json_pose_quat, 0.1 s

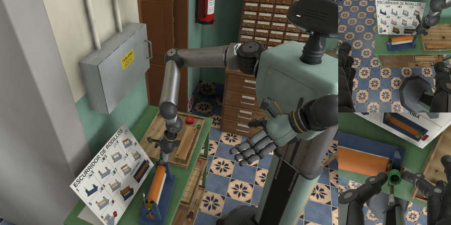R 472 -337 172, 22 -17 -96, -44 -90 6, 22, tips 0 -21 144, 23 78 145, 0 19 146, -23 78 145. L 415 89 621, 40 -62 -68, -85 -53 -2, 126, tips 0 76 145, 23 -74 147, 0 -74 147, -23 -74 147. Base. Camera 890 467 1195, -39 -67 -63, -85 53 -3
{"right": {"position": [0.472, -0.337, 0.172], "rotation": [0.059, 0.965, -0.221, 0.129], "gripper": 0.022, "thumb": [0.000, -0.021, 0.144], "index": [0.023, 0.078, 0.145], "middle": [0.000, 0.019, 0.146], "ring": [-0.023, 0.078, 0.145]}, "left": {"position": [0.415, 0.089, 0.621], "rotation": [0.186, 0.800, -0.446, 0.356], "gripper": 0.126, "thumb": [0.000, 0.076, 0.145], "index": [0.023, -0.074, 0.147], "middle": [0.000, -0.074, 0.147], "ring": [-0.023, -0.074, 0.147]}, "base": [0.000, 0.000, 0.000]}

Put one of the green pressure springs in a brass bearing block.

{"right": {"gripper": 0.029, "thumb": [0.000, -0.025, 0.144], "index": [0.023, 0.083, 0.143], "middle": [0.000, 0.022, 0.146], "ring": [-0.023, 0.082, 0.143]}, "left": {"rotation": [0.186, 0.799, -0.446, 0.357]}, "base": [0.000, 0.000, -0.001]}
